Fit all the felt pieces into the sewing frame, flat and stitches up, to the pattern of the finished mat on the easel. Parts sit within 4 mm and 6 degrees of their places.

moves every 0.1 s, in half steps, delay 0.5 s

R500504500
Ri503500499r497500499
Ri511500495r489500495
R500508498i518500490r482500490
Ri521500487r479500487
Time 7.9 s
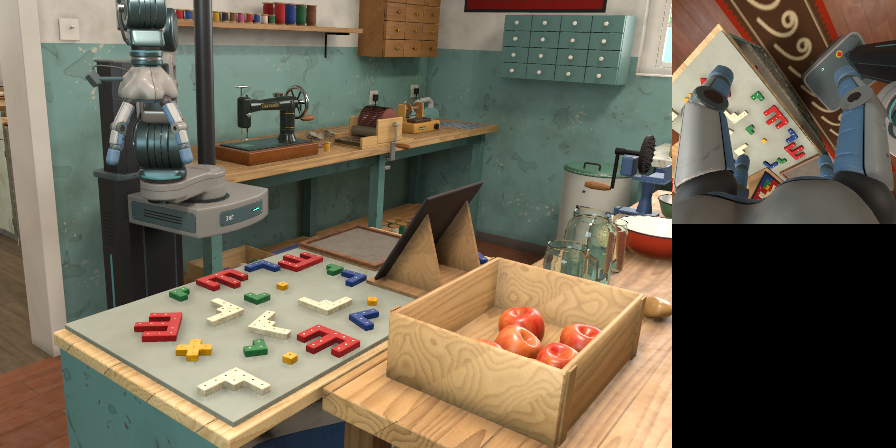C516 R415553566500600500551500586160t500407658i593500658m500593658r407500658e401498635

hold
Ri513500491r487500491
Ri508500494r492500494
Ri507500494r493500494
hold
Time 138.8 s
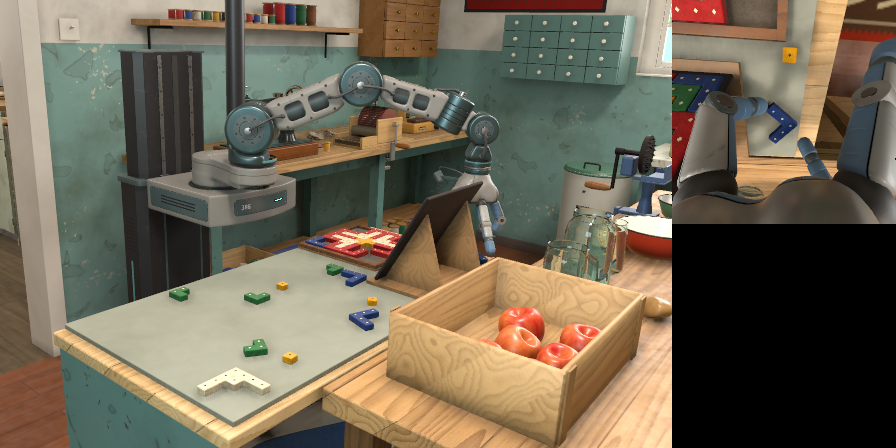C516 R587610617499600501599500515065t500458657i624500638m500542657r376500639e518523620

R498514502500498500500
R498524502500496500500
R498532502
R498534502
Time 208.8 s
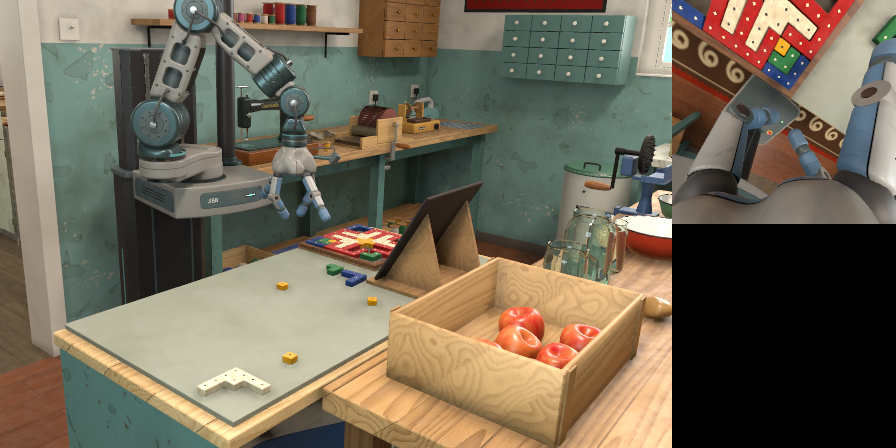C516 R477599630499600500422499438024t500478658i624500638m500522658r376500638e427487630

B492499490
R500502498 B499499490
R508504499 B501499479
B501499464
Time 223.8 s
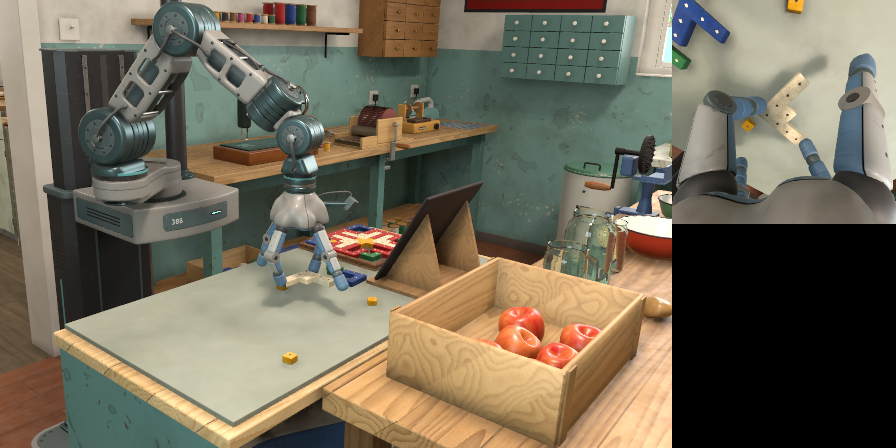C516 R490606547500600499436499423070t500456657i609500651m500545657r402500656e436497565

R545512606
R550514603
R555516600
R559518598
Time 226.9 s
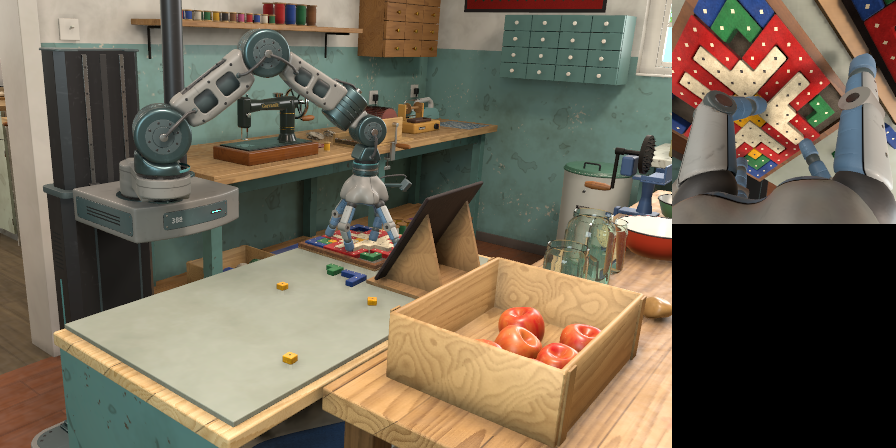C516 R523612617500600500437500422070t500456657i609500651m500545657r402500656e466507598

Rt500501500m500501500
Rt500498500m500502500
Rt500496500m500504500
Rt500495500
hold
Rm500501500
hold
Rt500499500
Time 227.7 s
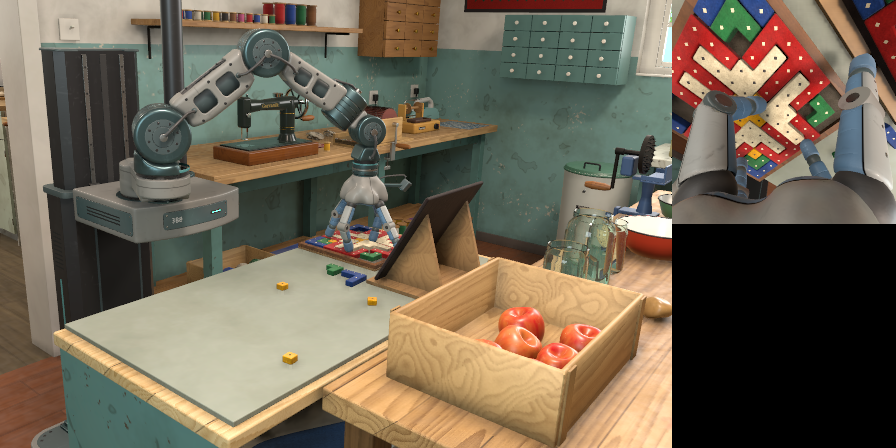C516 R522612617500600500437500422073t500456657i609500651m500548657r402500656e466507598

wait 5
R500496500
R499486496500502500500t500504500i515500488m500495500r474500482
R486484475500508500500
R469490447500516500500t500504500i513500489
R457490423500522500500t500500501m500499500
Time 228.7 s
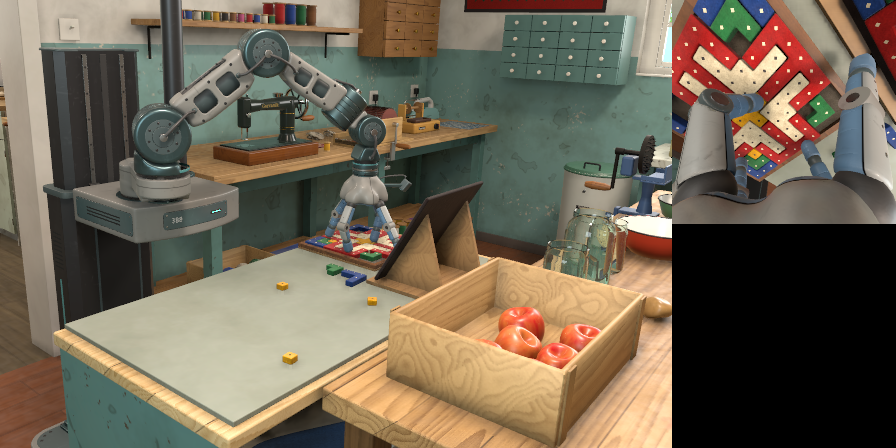C516 R522612617500600500437500422079t500451657i609500651m500550657r402500656e466507598

R451486414500524500500t500503500i501500499m500494499r499500499
R445488411500520502500i501500499m500497500r499500499
R449492411500514502500m500495499r501500501
R478506408t500500501m500501500r499500499
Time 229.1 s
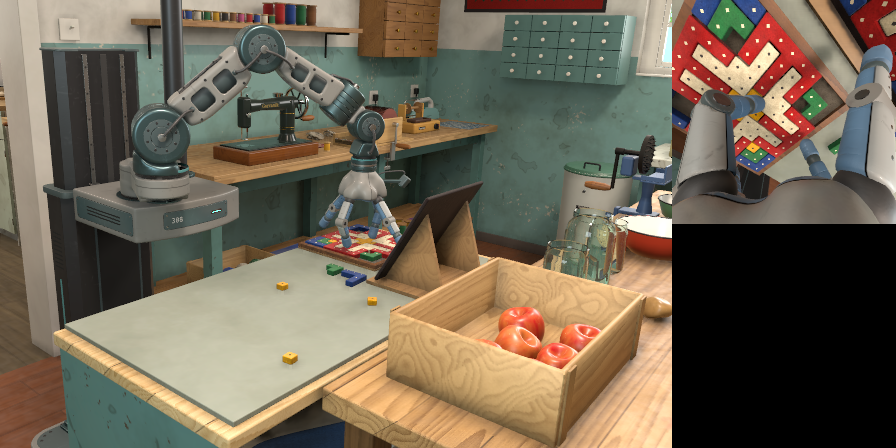C516 R521609614500600500434500425073t500454657i620500642m500546657r381500642e464505597

R509518406t500500501m500501500
R532526414m500501501
R538526430t500501500e528530471
R533520451e522526480
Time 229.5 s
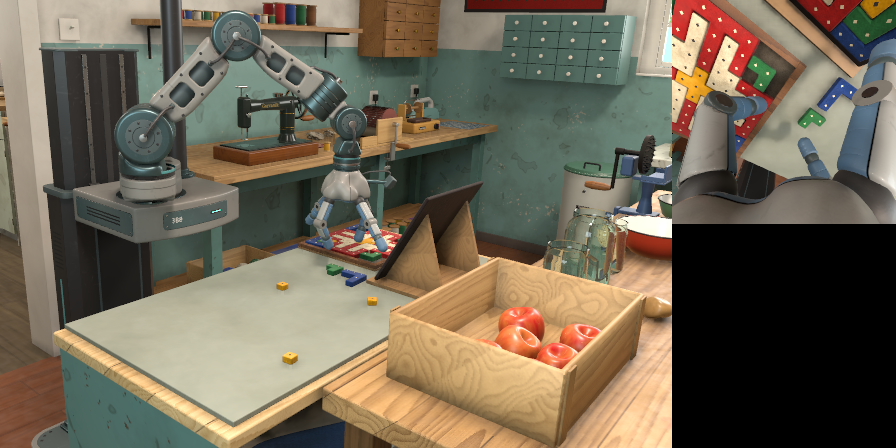C516 R510606596500600500423500436066t500457657i623500639m500542657r377500639e454499587

R522516468
R513510484500502498500
hold
hold
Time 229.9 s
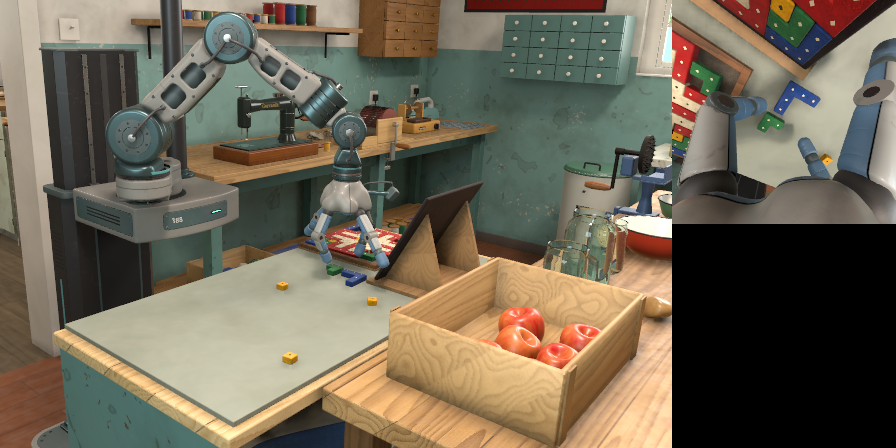C516 R512608578499600500422499437066t500457658i624500638m500543657r376500638e453500579

hold
hold
R498518500
R498532500
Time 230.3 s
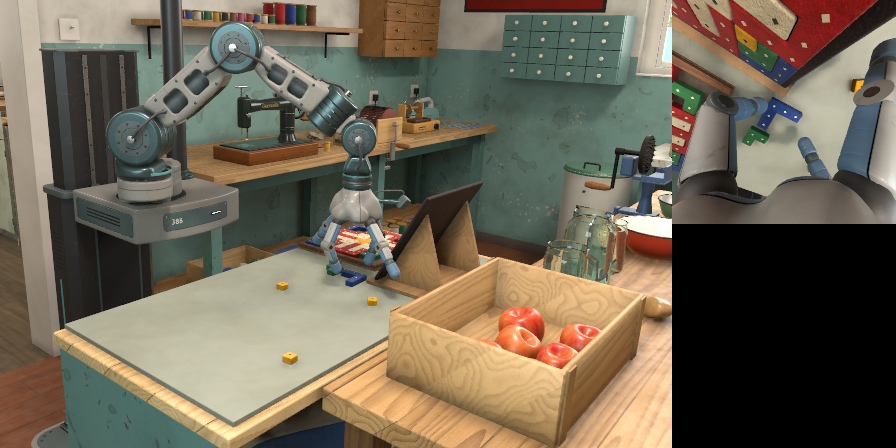C516 R516610572499600500422500437066t500458658i624500638m500543658r376500638e457505575

R498534500
R500528500
hold
R500510500
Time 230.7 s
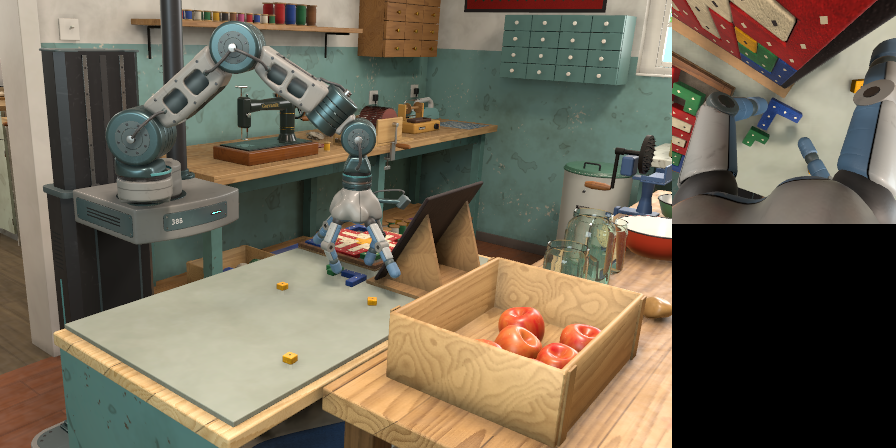C516 R516610572500600500422500438066t500458658i624500638m500543658r376500638e457505575

R499506496
R494506491
R492506486
R492504488
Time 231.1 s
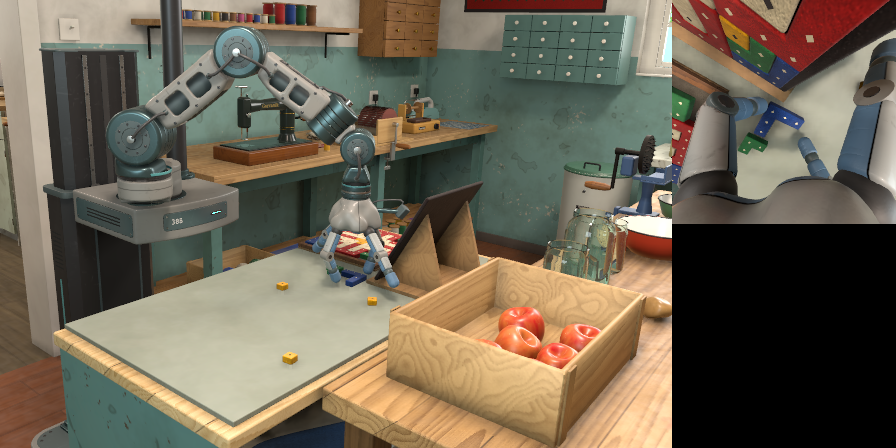C516 R516615572499600500422500438066t500458658i624500638m500542658r376500638e459507575

R495500493
R498494498
R500482500
R500476500
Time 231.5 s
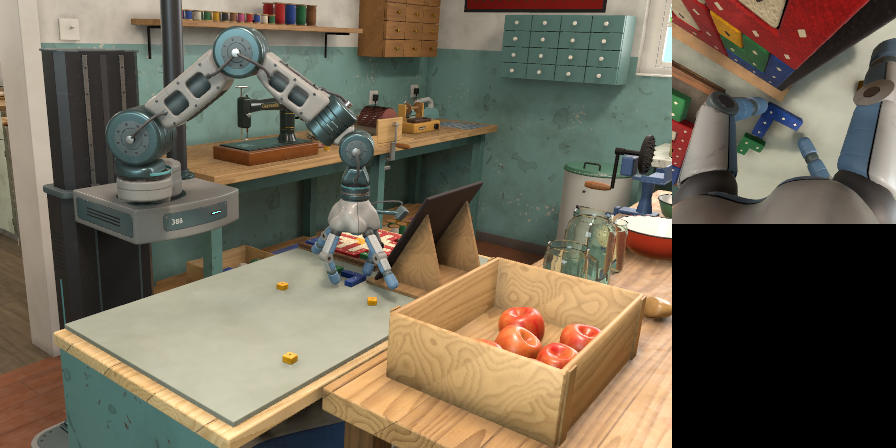C516 R515615571500600500422500438066t500458658i624500638m500542658r376500638e459507575

R500482500
hold
hold
hold
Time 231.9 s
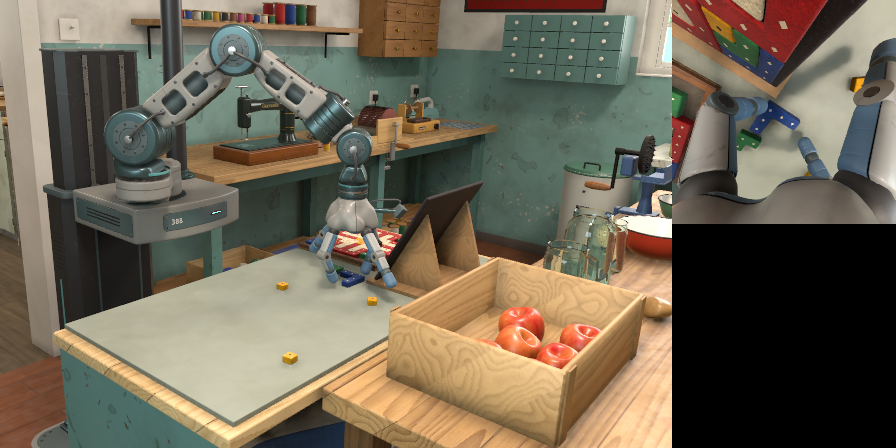C516 R515613569500600500422500438066t500458658i624500638m500542658r376500638e457506574

hold
R479496504500490500500
R460484509500478500500
R447474511498468500500
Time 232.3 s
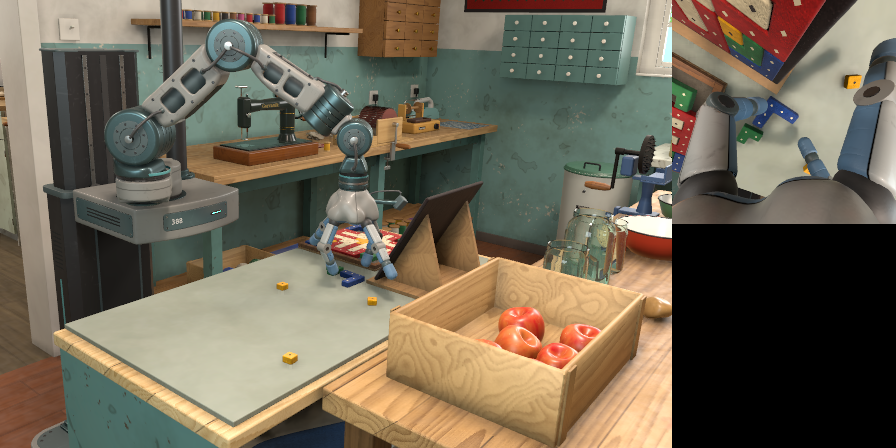C516 R515610569500600500422500438066t500458658i624500638m500542658r376500638e456504574

R447476511500464500500
R457482510500460502500
R466486508500460502500
R479492506500460502500
R485498503502460500500
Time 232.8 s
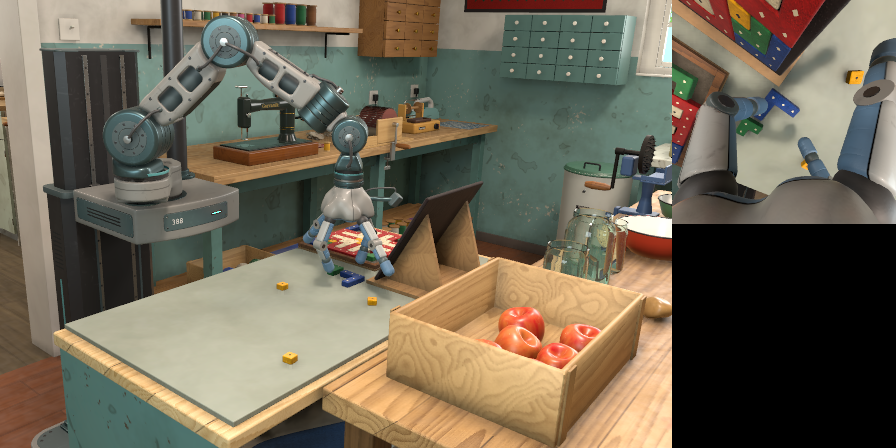C516 R511608570500600500427500432066t500458658i624500638m500542658r376500638e452501574

R493502503502460500500
R498504502500462502500
R502506500500462502500
R506508499500460500500e502508498
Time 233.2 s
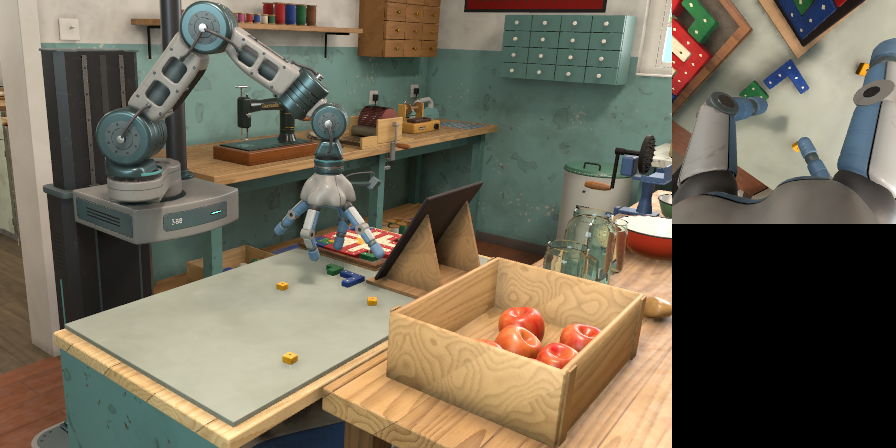C516 R501602572500600499448499414066t500458658i624500638m500542658r376500638e443496576

R506510499500460500500e500508500
R508510499500462500500
R510512500500462500500
R511510496500460500500
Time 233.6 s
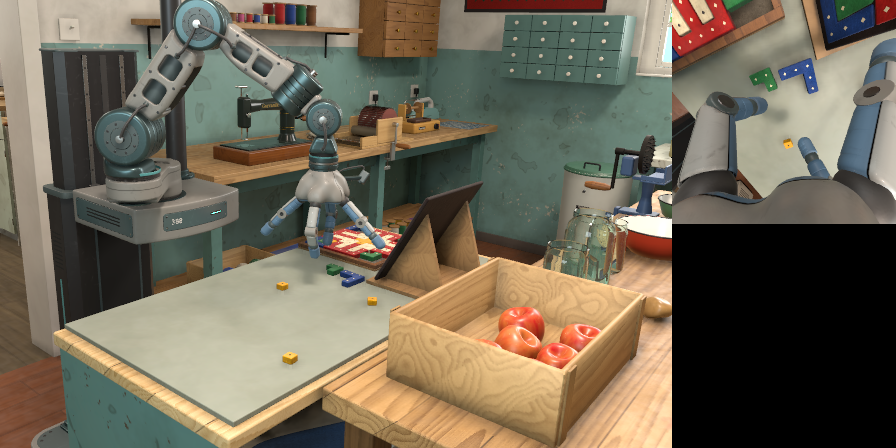C516 R499601573500600500475500403066t500458658i624500638m500542658r376500638e441495576

R509510496500460500500
R511512498500460500500
R513512498500460500500
R511510498500462500500
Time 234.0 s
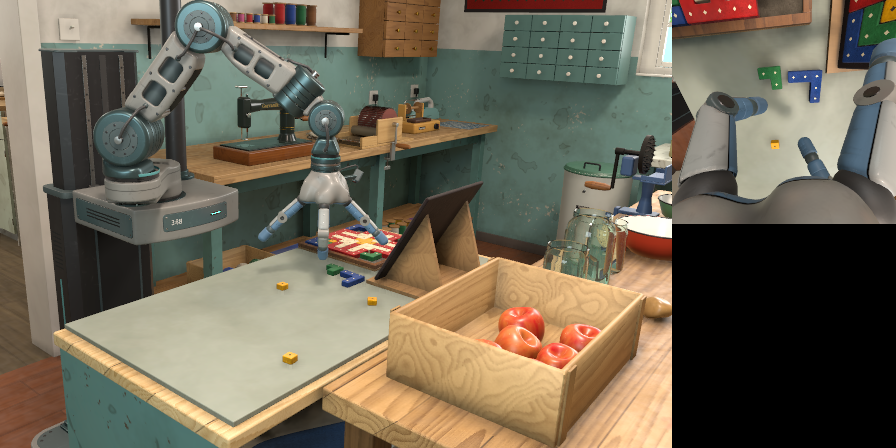C516 R501602573500600500504500400066t500458658i624500638m500542658r376500638e442496576

R507510497500462500500
R504510499500460500500
R504510499500460498500
R504508499500462498500
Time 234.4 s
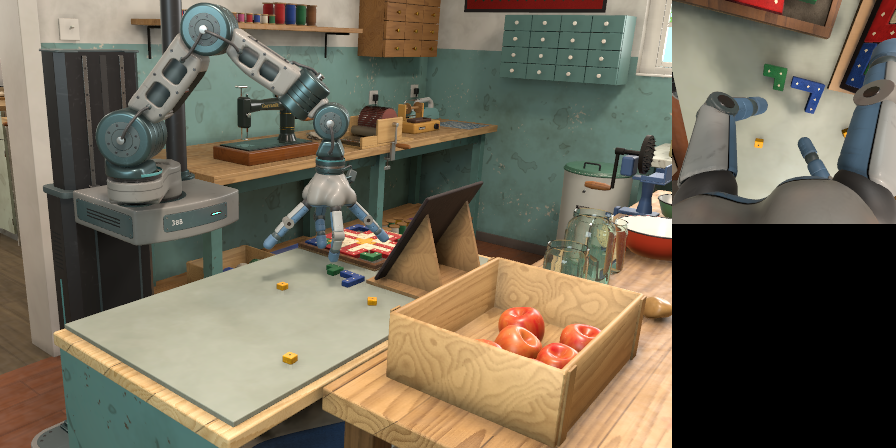C516 R503603572500600500533500406066t500458658i624500638m500542658r376500638e444497575

R503508496498462500500
R502508498498460500500
R502508498500460500500
R502508498500460500500
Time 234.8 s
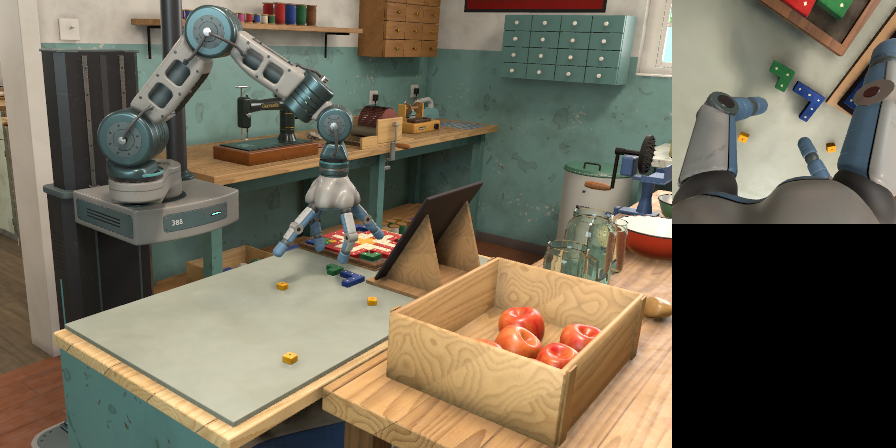C516 R505604572500600500559500419066t500458658i624500638m500542658r376500638e446498575

R502508498500462500500
R504508501500462500500
R502506498500460500500e498508498
R502508498500460500500
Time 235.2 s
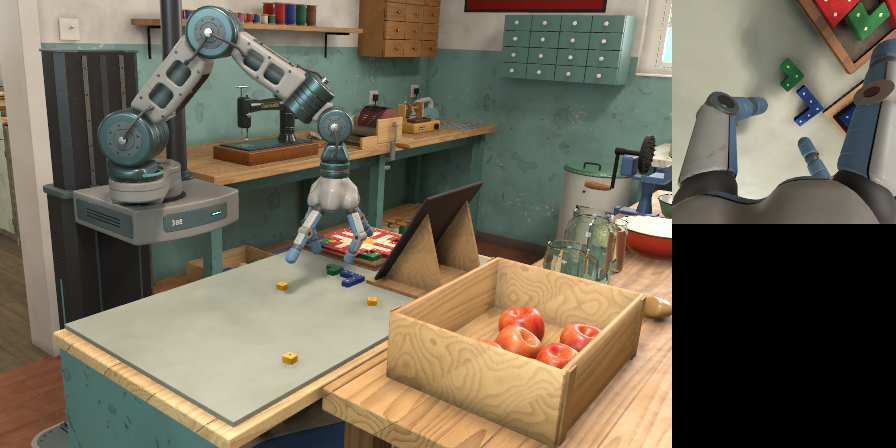C516 R505604571500600499579499439066t500458658i624500638m500542658r376500638e446498575

R502508498500462500500
R504510499500460500500
R504510499500460500500
R504508499500462500500
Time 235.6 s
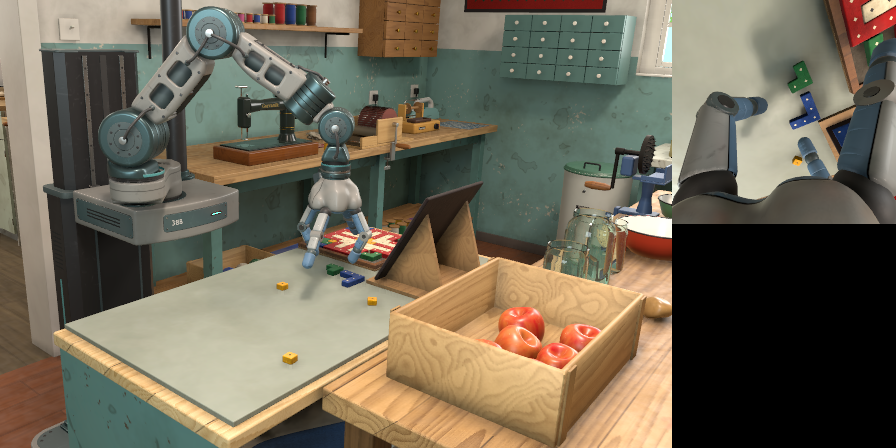C516 R506605571500600500593500464066t500458658i624500638m500542658r376500638e447499575

R508508499500462500500
R510510500500460500500
R510512500500460500500
R510512500500460500500
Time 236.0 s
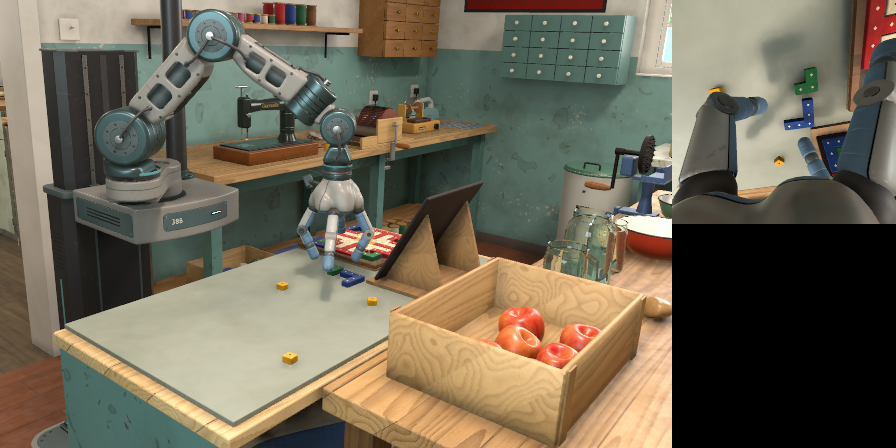C516 R507605571500600500600500493066t500458658i624500638m500542658r376500638e447500575

R512512500498462500500
R514514499498462500500
R518514499500460500500
R520514500500460500500
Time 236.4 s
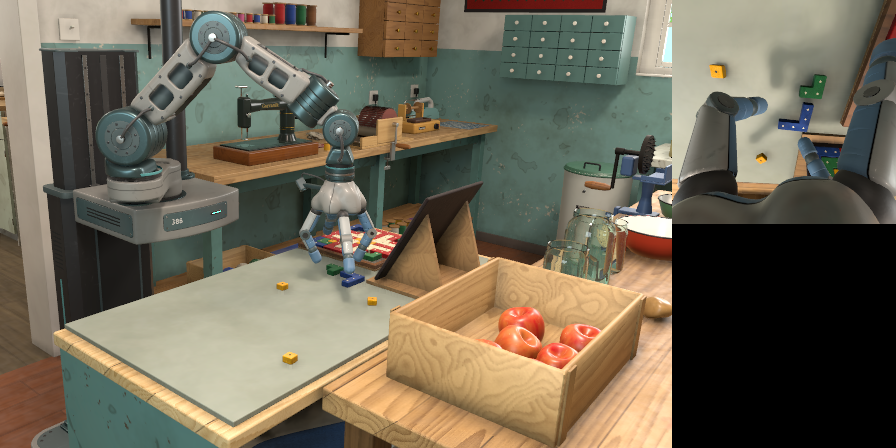C516 R508606571500600500598500522066t500458658i624500638m500542658r376500638e448501574

R518514499500466500500
R516514499500470500500
R514512501500478500500
R510512500500486498500
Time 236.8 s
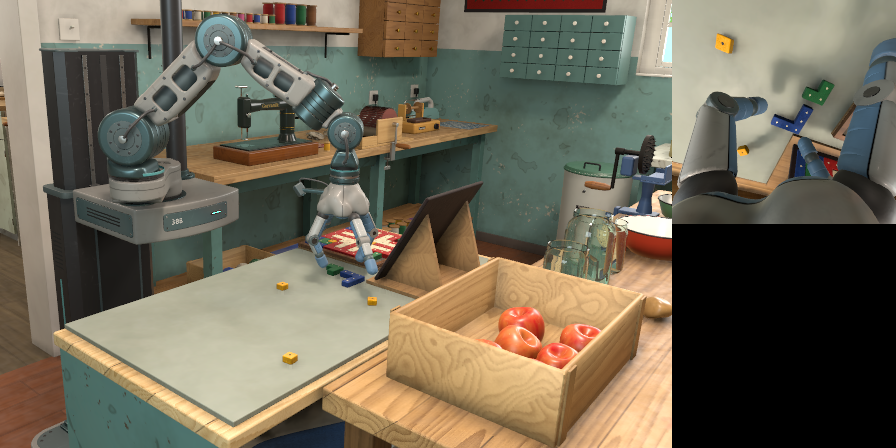C516 R511607571500600500587500549066t500458658i624500638m500542658r376500638e451502575

R504510499500492498500
hold
R500504500
hold
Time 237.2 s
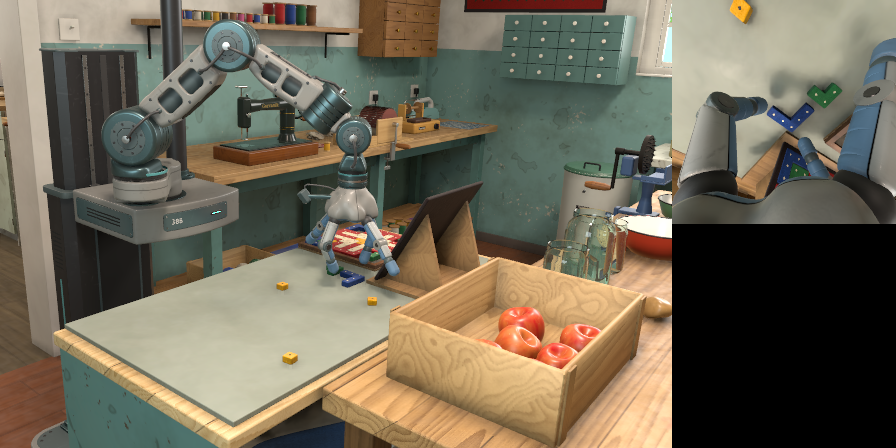C516 R515609570500600500572500570066t500458658i624500638m500542658r376500638e455504574

hold
hold
R500522500498502502500e502514502
R500536502e507520503
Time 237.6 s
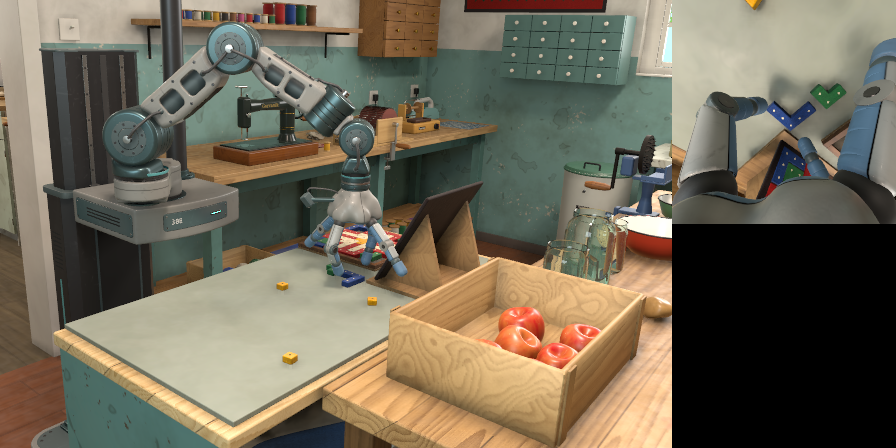C516 R516610570501600501566499575066t500458658i624500638m500542658r376500638e456505574

R500538502500502502500
R500530502
R500520500
hold
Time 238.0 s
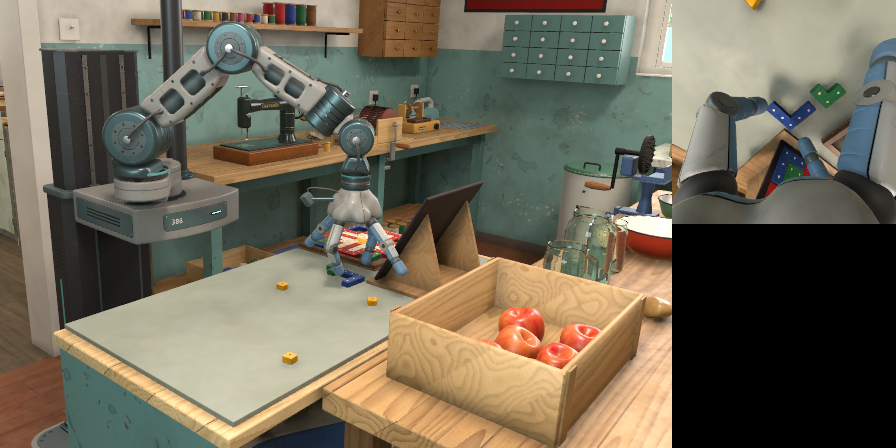C516 R516610570501600500566499575066t500458658i624500638m500542658r376500638e456505574

hold
Rt500506500m500495500
hold
Rt500506500m500495500
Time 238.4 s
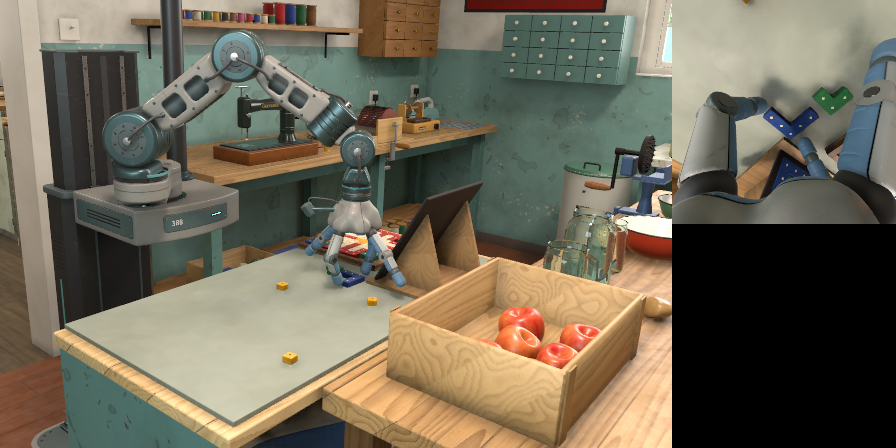C516 R516616571499600500567501574066t500458658i624500638m500542658r376500638e458509575

Rt500506500m500495500
Rt500506500m500495500
Rt500502499m500498499
Rt500504498i498500502m500493498r502500502
Rt500506497i494500505m500489496r506500505
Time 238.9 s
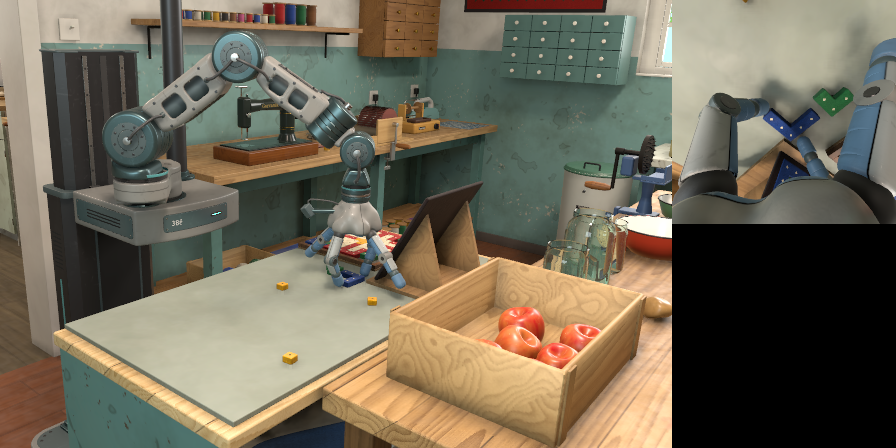C516 R516616571499600500567501574058t500462658i624500638m500539658r376500638e458509575

R500504500i493500506r507500506
R500496500t500506498i493500506r507500505
R500488500i493500505r507500505
R500474500i493500505r507500505
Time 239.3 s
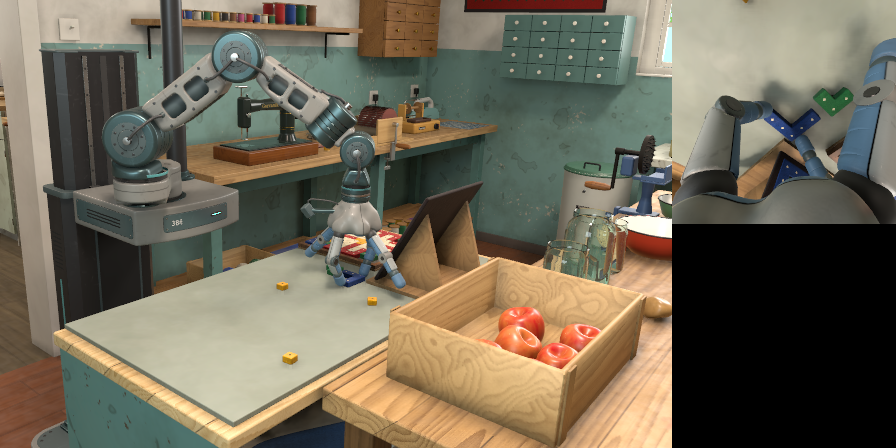C516 R516616571499600500567501574052t500466658i624500638m500537658r376500638e458509575

R500466500i493500505r507500505
R500476500i493500505r507500505
Ri493500505r507500504
Ri494500504r507500504
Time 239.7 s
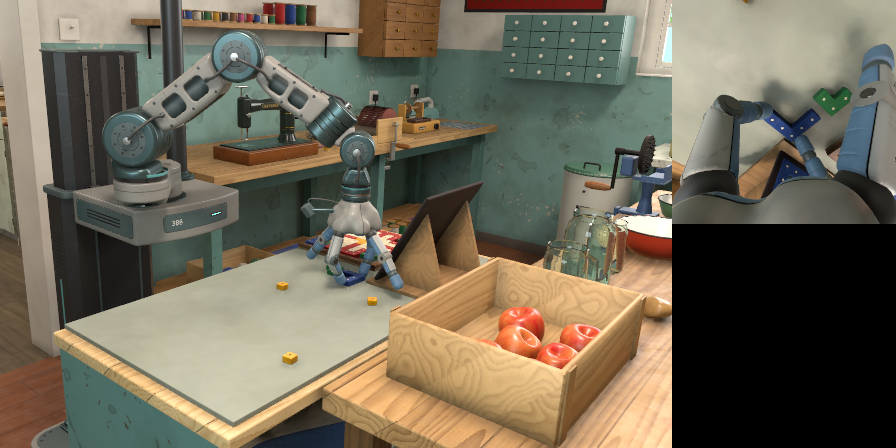C516 R516615571499600500567501574051t500466657i618500644m500536657r382500643e458508575

Ri497500502r508500504
Ri500500499
R502502502500506500500i501500499r505500503
R504498509500514500500i499500500r504500502
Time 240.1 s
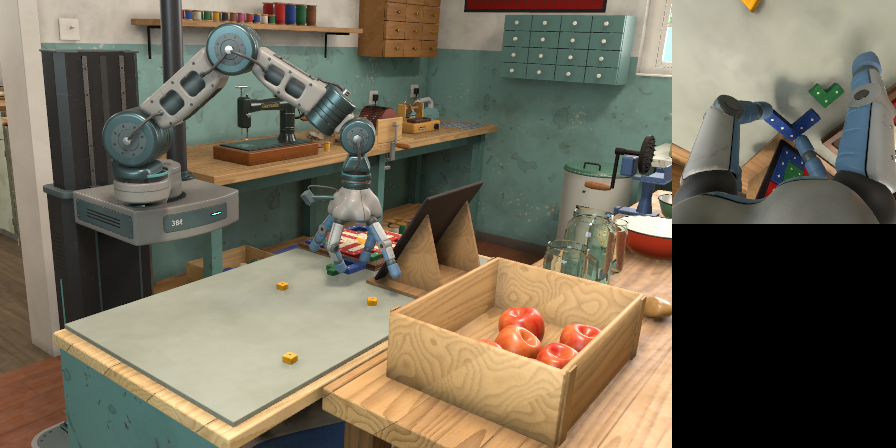C516 R516609571500600500567500574051t500466657i610500649m500536657r390500649e455505575

R505496517500524500500i495500502r503500502
R508498524500532500500
R509498526500538500500i495500503
R509500526500540500500i496500502
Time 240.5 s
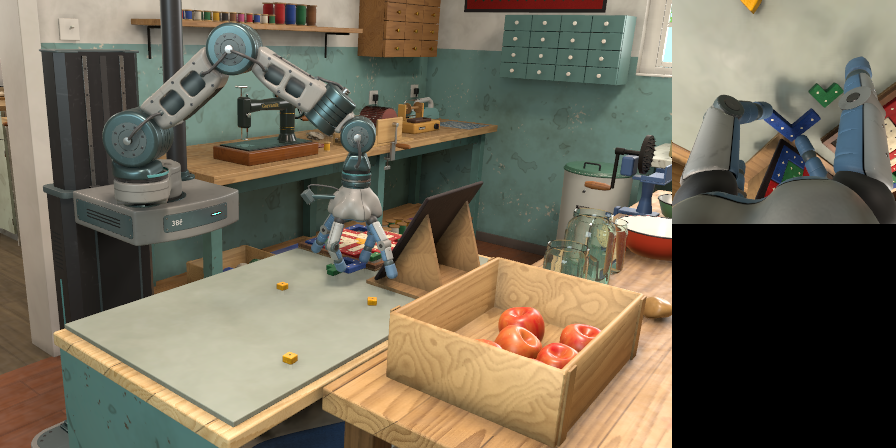C516 R516609571499600500567501574051t500466657i605500653m500536657r398500653e456505575

R507502526500540500500
R507504526500538500500
R509504526500538500500
R509506526500538500500
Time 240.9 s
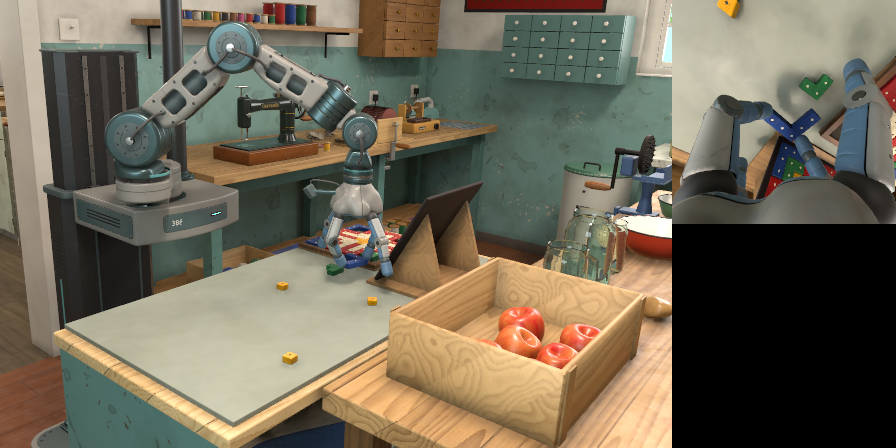C516 R517607574499600500578501562051t500466657i601500654m500536657r402500656e456505576

R507506528500538500500
R507506528500538500500
R509506528502538498500
R509508526502538500500
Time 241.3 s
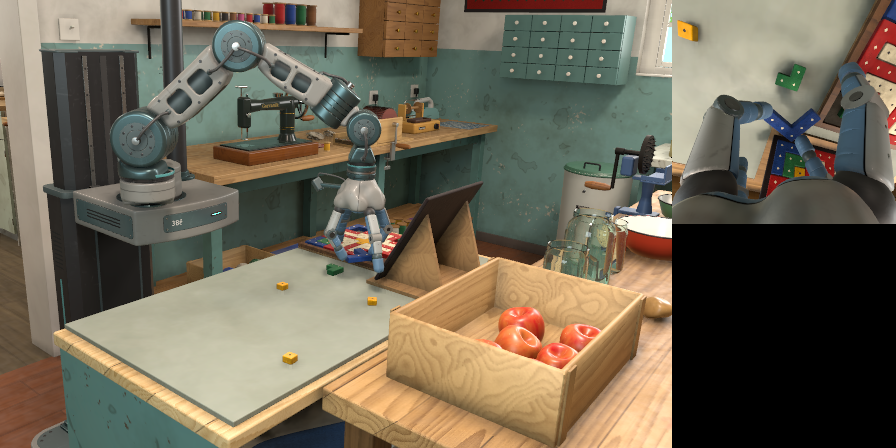C516 R519606579499600500593501537051t500466657i598500656m500536657r402500656e458504579

R507508526500540500500e506506511
R509508526500540500500e508506512
R507508526500538500500e506504511
R509512526500538500500e506508511
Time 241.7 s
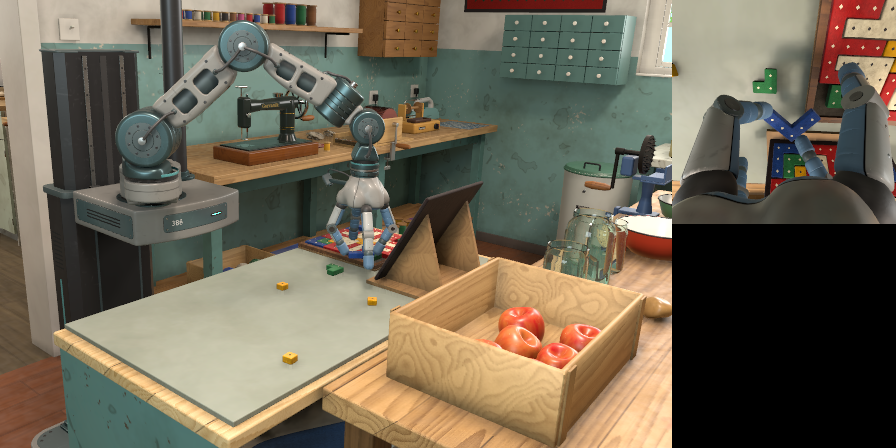C516 R521606585499600500599501510051t500466657i597500656m500536657r403500656e460504582

R509512526500538498500e508508512
R507514526500538498500
R507514526500536500500
R506516521500532500500
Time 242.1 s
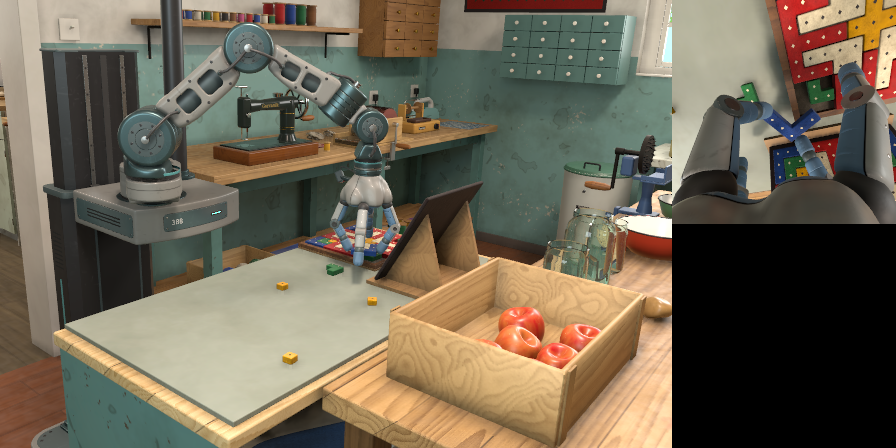C516 R522606590499600500598501481051t500466657i597500656m500536657r403500656e461505584

R505516517500526500500
R504514513500518500500
R503510507500512500500
R500508502
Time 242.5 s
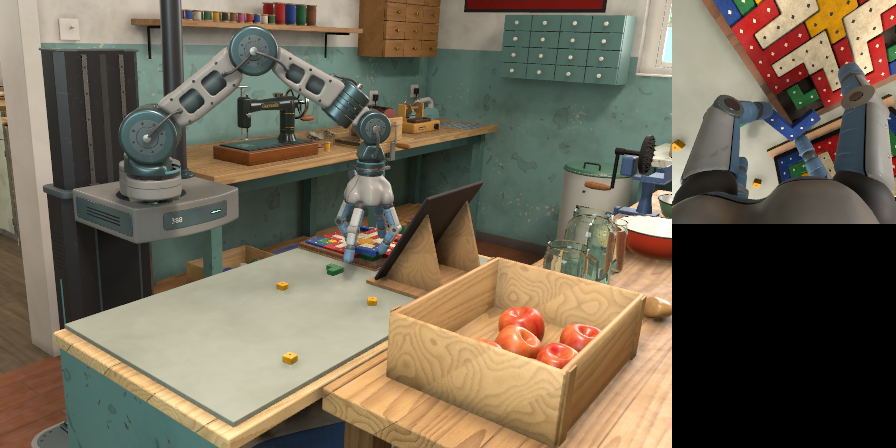C516 R524608596500600500589500455051t500466657i597500656m500536657r403500656e463506587

hold
hold
hold
hold
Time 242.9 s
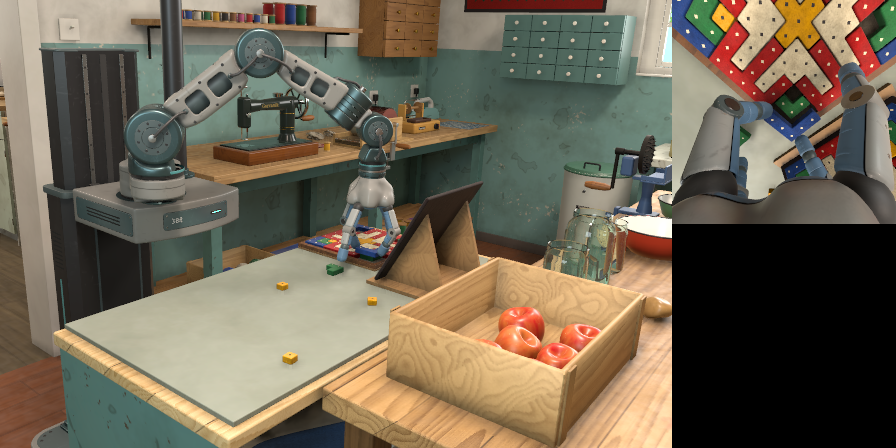C516 R526610600500600500579500438051t500466657i597500656m500536657r403500656e465507589

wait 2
R500508500
R500512502
R500516502
R500518500
R500514500
R500510500
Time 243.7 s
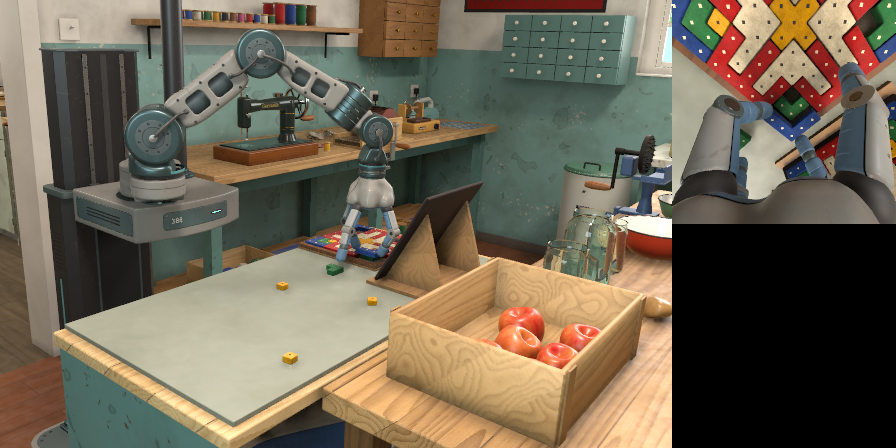C516 R526610600500600500577500436051t500466657i597500656m500536657r403500656e465507589

R500508500
hold
hold
hold
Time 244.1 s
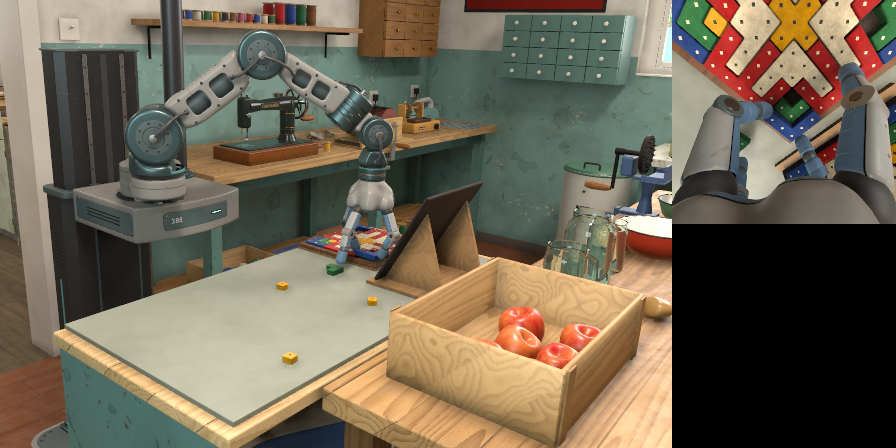C516 R526612600500600500577500436051t500466657i597500656m500536657r403500656e466508589

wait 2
R498506500
R498506500500502500500
Rt500504499m500492497
Rt500501500m500497499
Rt500499500m500501500
Rt500497500m500503500
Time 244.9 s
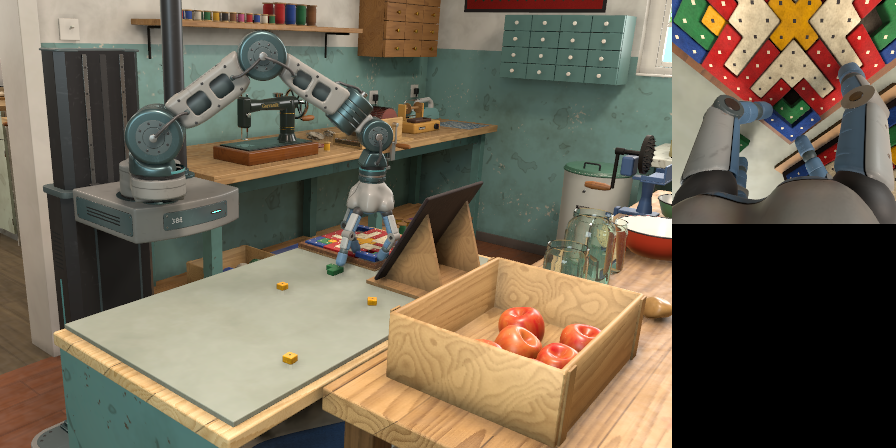C516 R526612600500600500577500436051t500466657i597500656m500536657r403500656e466508590

Rt500495500m500504500
Rt500496500
Rm500501500
Rt500498500
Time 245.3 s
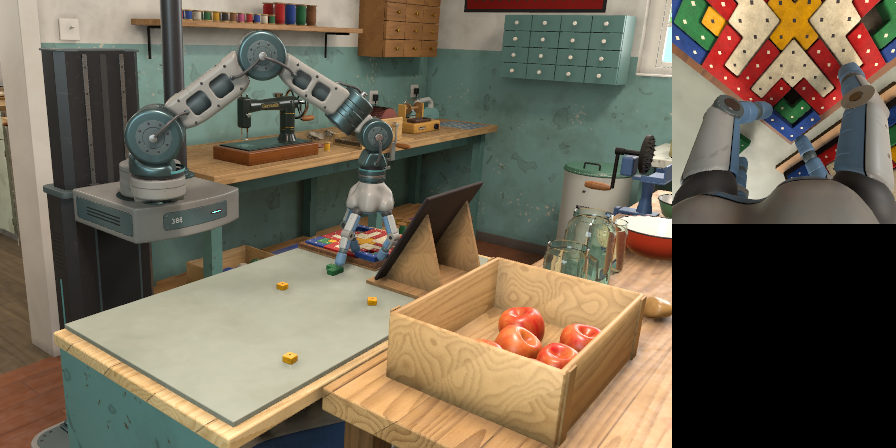C516 R525612600500600500577500436052t500466657i597500656m500537657r403500656e466508589

hold
hold
hold
hold
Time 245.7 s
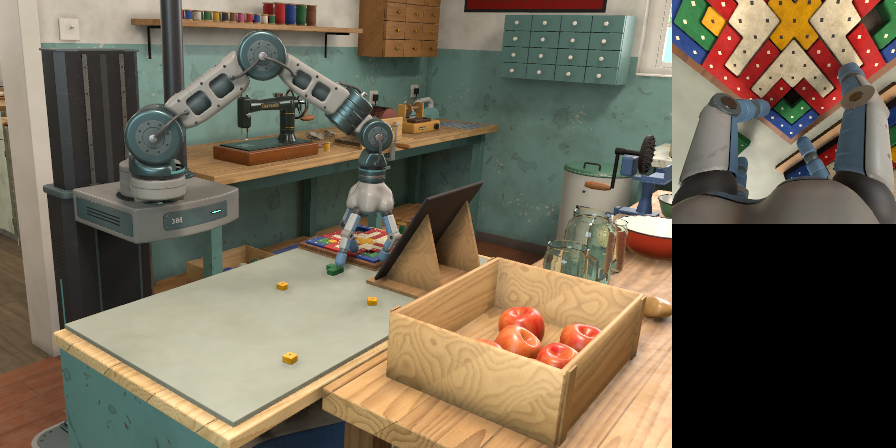C516 R525612600500600500577500436060t500461657i597500656m500541657r403500656e466508589

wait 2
R500496500
R496488497t500504500i527500482m500495500r473500482
R482484487
R464486475500498500500t500505500m500495500
R446492461t500501500m500499500
R437500454500498500500t500503499i501500499m500495498r499500499
R439508456t500502500i501500499m500498500r499500499
R448512464t500503499i499500500m500496499r501500500
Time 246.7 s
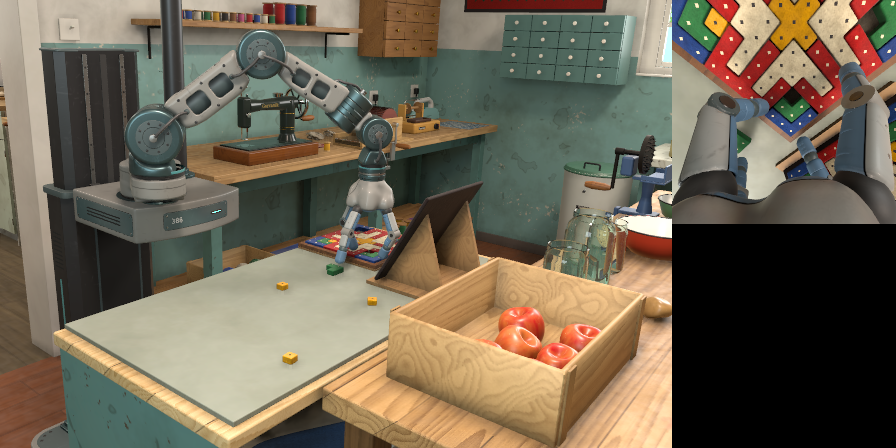C516 R525611600500600500577500436060t500461657i602500654m500540657r398500654e465507589

R462516475500498502500t500505499i496500504m500493498r504500504
R477516483t500499501i501500499m500501501r499500499
R489512492t500501500i501500500m500498500r500500501
Rt500498501i503500498m500503502r497500498
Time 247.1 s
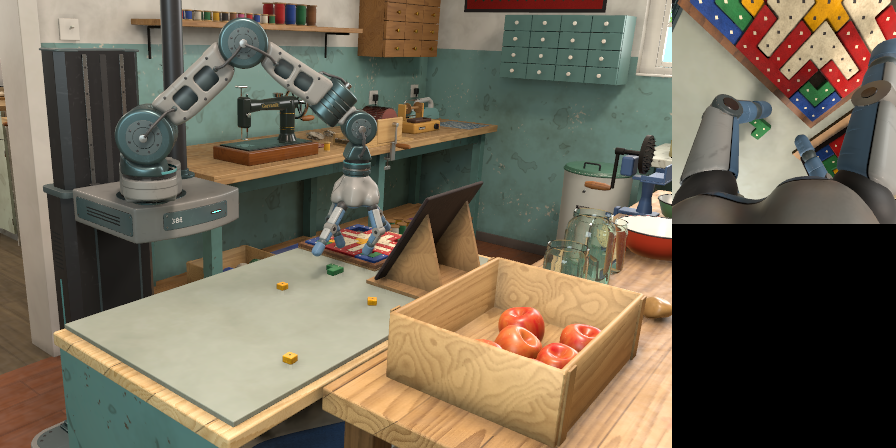C516 R515608593500600500577500437051t500465657i624500639m500535657r376500639e457502585

Rm500502501
hold
hold
R500522502500502500500
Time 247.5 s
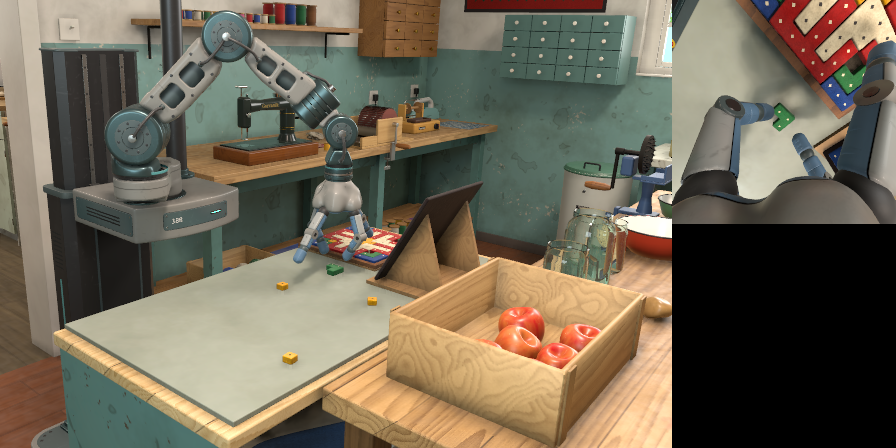C516 R507609587500600500578500438041t500469656i622500640m500530656r378500640e451500582

R500536502500504500500
R500540502
R500532500
R500520500
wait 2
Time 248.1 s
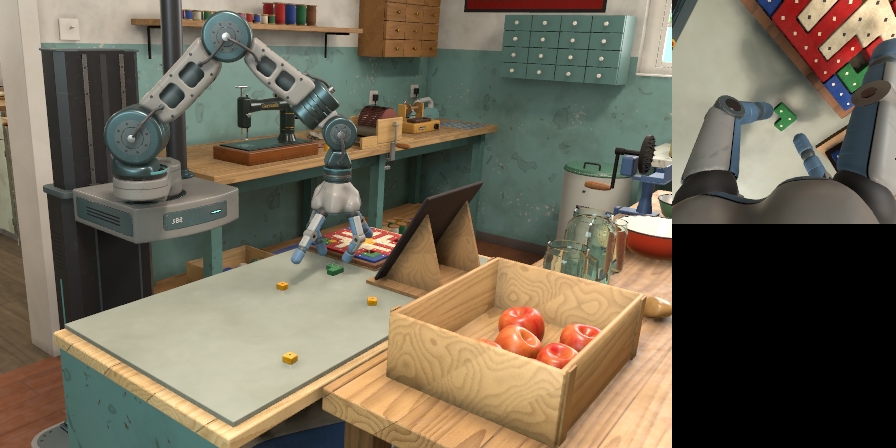C516 R506611587500600500578500437046t500467657i624500638m500533657r376500638e451500582

Rt500505500m500495500
hold
Rt500505500m500495500
Rt500505500m500495500
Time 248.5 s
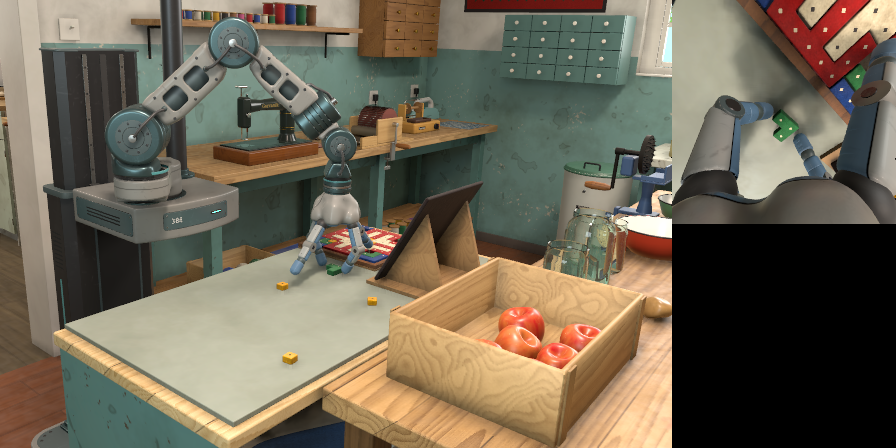C516 R506616587499600500577501436046t500467657i624500638m500533657r376500638e454503582

Rt500505500m500495500
Rt500502500m500498500
Rt500502499i499500500m500495498r501500501
Rt500505497i496500503m500490495r504500503
